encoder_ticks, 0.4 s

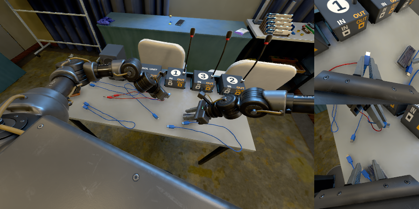R joints 93 20 -124 107 -16 -2 -99, 476 17 65, 2 67 -75, 100 -1 2, 32. L joints 64 43 -76 114 -54 -35 -75, 559 164 65, 50 -37 -78, -57 -82 1, 15. Torso joints 700. Base. Head 24 54. Camera 117 30 606, 53 23 -81, 40 -92 0
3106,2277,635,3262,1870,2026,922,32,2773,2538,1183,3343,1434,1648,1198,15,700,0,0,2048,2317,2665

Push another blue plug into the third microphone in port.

3122,2247,625,3265,1853,2130,826,32,2799,2464,1168,3323,1317,1512,1468,0,700,0,0,2048,2317,2665
